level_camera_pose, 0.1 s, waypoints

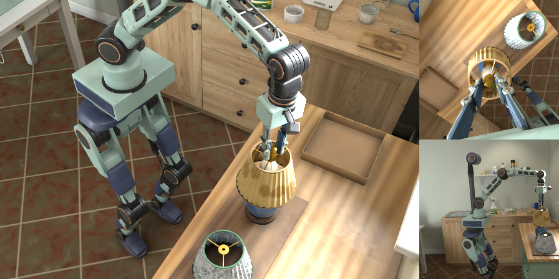R 165 862 702, 0 100 -1, -88 0 -47, 30. Base. Camera 1174, 0 76 65, 100 0 0
R541715425500600499412500453030 B500500500

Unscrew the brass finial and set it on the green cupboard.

R541715426500600500411500454041
